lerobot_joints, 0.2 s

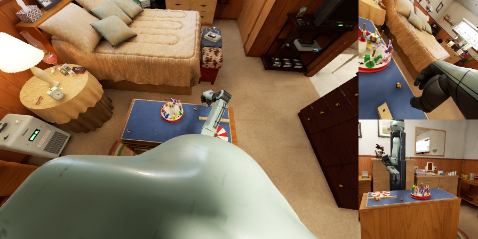R joints 6 23 79 27 -74 -49, 690 35 934, 6 -2 -100, 75 66 3, 31, tips 19 31 149, 30 81 150, 9 81 150, -13 49 80. Torso joints 762. Base. Head 21 62. Camera 69 23 1726, 45 17 -88, 37 -93 0
{"j1.pos": 6.1, "j2.pos": 22.9, "j3.pos": 79.2, "j4.pos": 26.9, "j5.pos": -74.3, "j6.pos": -49.5, "grip.pos": 27, "thumb_x.pos": 19.1, "thumb_y.pos": 30.8, "thumb_z.pos": 148.9, "index_x.pos": 30.4, "index_y.pos": 81.2, "index_z.pos": 150.0, "middle_x.pos": 8.5, "middle_y.pos": 81.1, "middle_z.pos": 150.1, "ring_x.pos": -13.5, "ring_y.pos": 48.6, "ring_z.pos": 79.9, "t1.pos": 761.8, "forward.pos": 0.0, "left.pos": 0.0, "turn_left.pos": 0.0, "pan.pos": 21.4, "tilt.pos": 61.9}

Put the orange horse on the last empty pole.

{"j1.pos": 7.3, "j2.pos": 22.1, "j3.pos": 79.5, "j4.pos": 20.9, "j5.pos": -69.2, "j6.pos": -38.6, "grip.pos": 27, "thumb_x.pos": 19.4, "thumb_y.pos": 31.4, "thumb_z.pos": 149.1, "index_x.pos": 30.4, "index_y.pos": 81.6, "index_z.pos": 150.7, "middle_x.pos": 8.5, "middle_y.pos": 81.1, "middle_z.pos": 150.0, "ring_x.pos": -13.5, "ring_y.pos": 48.2, "ring_z.pos": 79.3, "t1.pos": 761.8, "forward.pos": 0.2, "left.pos": 0.0, "turn_left.pos": 0.0, "pan.pos": 21.3, "tilt.pos": 61.9}
